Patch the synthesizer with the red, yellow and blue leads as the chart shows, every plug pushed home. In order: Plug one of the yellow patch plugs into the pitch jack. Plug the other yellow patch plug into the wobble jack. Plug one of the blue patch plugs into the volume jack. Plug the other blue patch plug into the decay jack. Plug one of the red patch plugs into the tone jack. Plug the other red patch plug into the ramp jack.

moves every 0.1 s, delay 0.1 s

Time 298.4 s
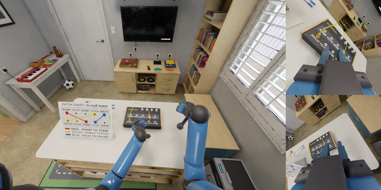C543 R559631361502571570592527470029e557651270 L490683377489554583580456540030e456655259

L472495491502487487500
L472496491502487487500
L472496491502487486500
L472496492502488487500
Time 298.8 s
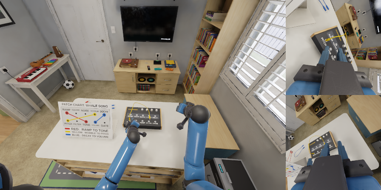C543 R559631361502571570592527470029e557651270 L477681373484555582560439552030e451656253

L472496492502487487500
L472496492503487487500
L472497493503487487500
L472497493502487487500
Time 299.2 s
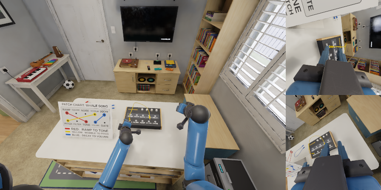C543 R559631361502571570592527470029e557651270 L465679369480556580534427559030e449656247

L472498492502487487500
L471497493503487487500
L471497493503487487500
L472497493503487487500
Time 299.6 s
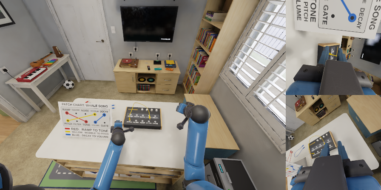C543 R559631361502571570592527470029e557651270 L452678366476558578506421560030e447656243

L472498493503487487500
L472499493502487487500
L473498494502486487500
L472498495503486488500
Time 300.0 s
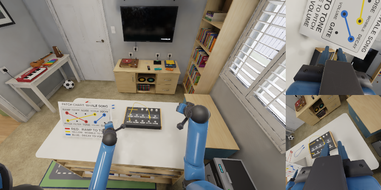C543 R559631361502571570592527470029e557651270 L440677363473560576478420556030e447656240

L472499495503487488500
L472498494503487487500
L472498494503486487500
L472499495503486488500
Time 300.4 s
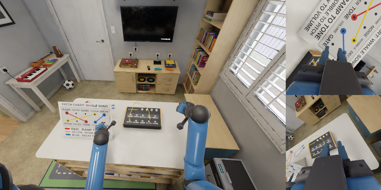C543 R559631361502571570592527470029e557651270 L427677360470562572452425545030e448656239

L472499495503486488500
L473499495502486488500
L473499495503487488500
L472499494503487487500
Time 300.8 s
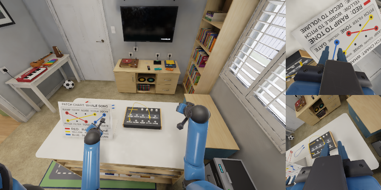C543 R559631361502571570592527470029e557651270 L415676358467565568430435529030e449656242

L472499494503486487500
L472498495503486488500
L472499495503487488500
L474499495503487488500
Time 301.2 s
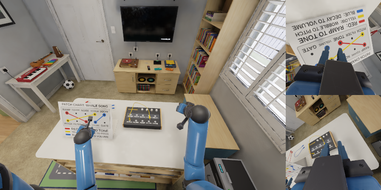C543 R559631361502571570592527470029e557651270 L402676356467569565414449510030e449656245

L480499496503490490500
L486499497502493494500
L493499498501496497500
hold
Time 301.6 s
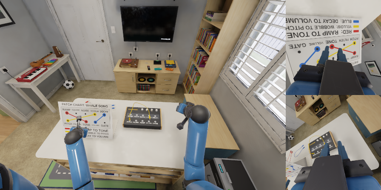C543 R559631361502571570592527470029e557651270 L393676354468571563407463494030e447656248

hold
L500500500
hold
B500502500
B499505499
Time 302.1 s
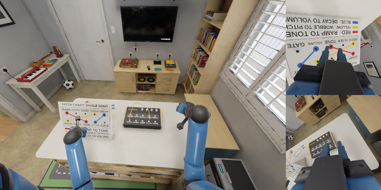C543 R559631361502571570592527470029e557651270 L393676354467571563407464493030e447656249

B498508498
B497511497
B496514496
B495517496
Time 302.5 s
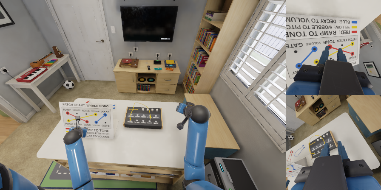C543 R559631361502571570592527470029e556651270 L392676354467571563407463493030e446656248

B495520495
B494523494
B493526494
B493529493
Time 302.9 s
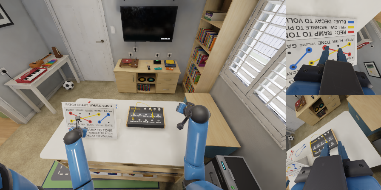C543 R559631361502571570592527470029e556651270 L392675354467571563407463493030e446656249

B492532492
B491534491
B491536491
B490539490
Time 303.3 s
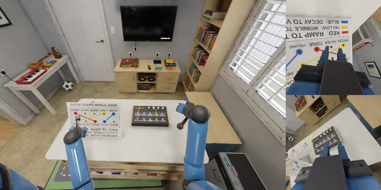C543 R559631361502571570592527470029e556651270 L392676354467571563407463493030e447656248

B489541490
B489543489
B489545489
B488547489
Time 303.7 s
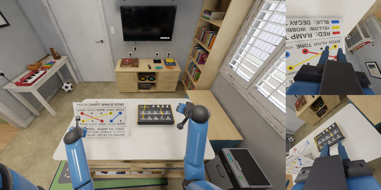C543 R559631361502571570592527470029e556651270 L392676354467571563407463493030e447656249

B488548488
B488549487
B488550487
B487552487
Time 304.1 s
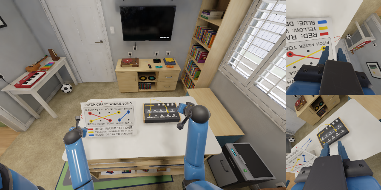C543 R559631361502571570592527470029e557651270 L393676354467571563407464493030e447656249

B487552487
B486553487
B486553487
B487554487
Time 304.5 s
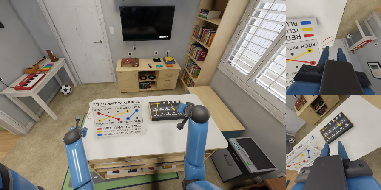C543 R559631361502571570592527470029e557651270 L393676354467571563407464493030e447656249

B487554487
B486554487
B486553486
B487552487
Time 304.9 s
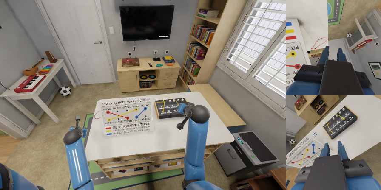C543 R559631361502571570592527470029e554651269 L393676354467571563407464493030e444656248

B487552487
B487551487
B488550487
B488549488
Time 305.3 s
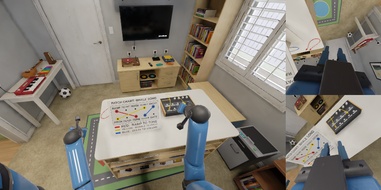C543 R559630361502571570592527470029e557651270 L393676354467571563407464493030e447656249

B488548488
B488545489
B489544489
B489542490
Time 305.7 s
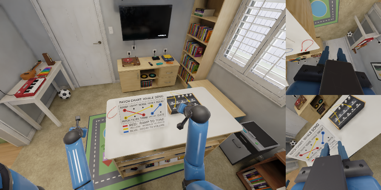C543 R559631361502571570592527470029e557651270 L393676354467571563407464493030e447656249

B490540490
B491537491
B491535491
B491532492
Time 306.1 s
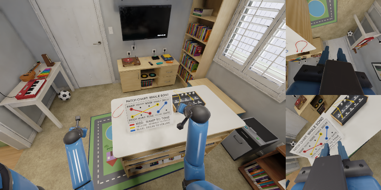C543 R559630361502571570592527470029e555651269 L393676354467571563407464493030e445656249

B492530492
B493527493
B494525494
B495522495
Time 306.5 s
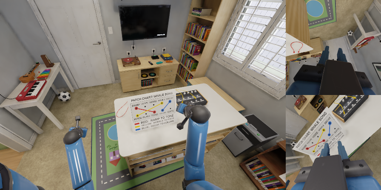C543 R559630361502571570592527470029e557651270 L393676354467571563407464493030e447656249

B495519495
B496515496
B497512497
B498509498
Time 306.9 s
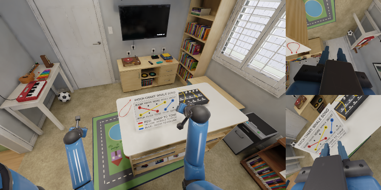C543 R559630361502571570592527470029e557651270 L393676354467571563407464493030e448656248

B498506498
hold
B500502499
B501504498
